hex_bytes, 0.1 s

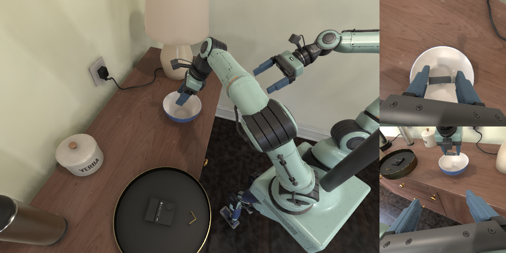R 305 421 541, -79 57 -23, -28 0 96, 92. L 0 505 520, -42 91 3, 7 0 100, 54. Camera 626, 6 80 59, 100 -7 0

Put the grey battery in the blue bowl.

800800800800800800049800800800800800800877
